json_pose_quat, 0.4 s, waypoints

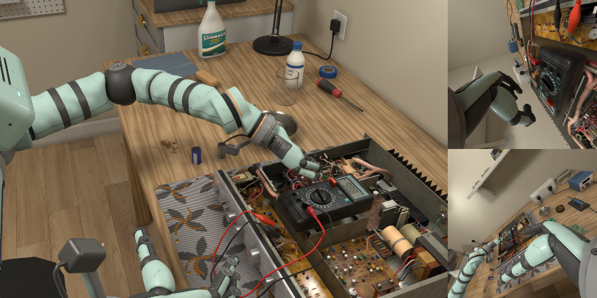R 391 -301 1181, 31 93 -18, 84 -36 -40, 81, tips 13 -10 103, 18 89 104, 3 90 105. L 732 -7 978, 84 3 -54, -4 100 -1, 16, tips 14 -19 91, 14 -60 92, 5 -36 62. Camera 317 -610 1542, 28 76 -59, 94 -34 0
{"right": {"position": [0.391, -0.301, 1.181], "rotation": [0.474, -0.703, -0.309, -0.430], "gripper": 0.081, "thumb": [0.013, -0.010, 0.103], "index": [0.018, 0.089, 0.104], "middle": [0.003, 0.090, 0.105]}, "left": {"position": [0.732, -0.007, 0.978], "rotation": [0.477, -0.020, 0.878, 0.005], "gripper": 0.016, "thumb": [0.014, -0.019, 0.091], "index": [0.014, -0.060, 0.092], "middle": [0.005, -0.036, 0.062]}}

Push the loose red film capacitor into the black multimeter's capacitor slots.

{"right": {"rotation": [0.473, -0.704, -0.309, -0.430]}, "left": {"position": [0.721, -0.007, 0.990], "rotation": [0.476, -0.019, 0.879, 0.004], "middle": [0.005, -0.036, 0.061]}}
